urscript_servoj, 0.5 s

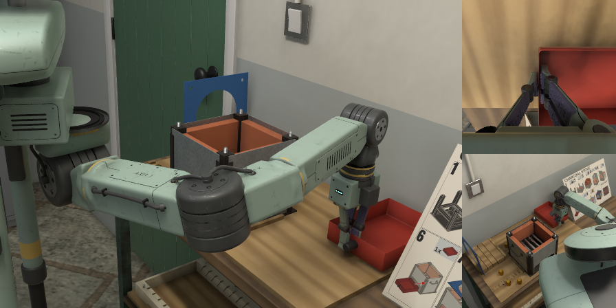R joints 60 99 -82 96 -80 97 -78, 741 -103 39, 0 0 -100, 90 43 0, 3. Torso joints 605. Base. Camera 307 -939 600, 20 90 -39, 98 -21 4
servoj([1.0474, 1.7292, -1.4308, 1.6700, -1.3996, 1.6900, -1.3671])
rq_move(250)
set_torso([0.605])
set_base([0.000, 0.000, 0.0000])

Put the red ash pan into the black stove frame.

servoj([1.0976, 1.8530, -1.2768, 1.6440, -1.2544, 1.8248, -1.4082])
rq_move(255)
set_base([0.000, 0.000, -0.0001])
